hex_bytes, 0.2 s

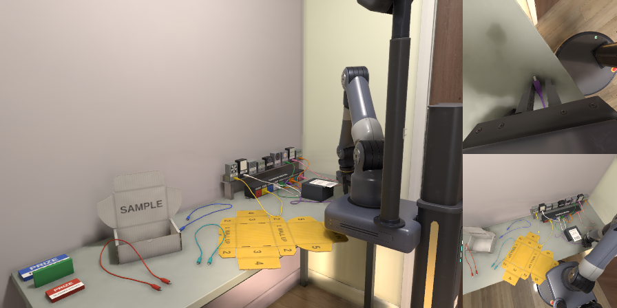R 540 536 1496, 11 99 5, 39 0 -92, 25. Base. Camera 549, -1 20 98, 100 4 0

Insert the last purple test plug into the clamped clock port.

800800800800800800FFF800800800
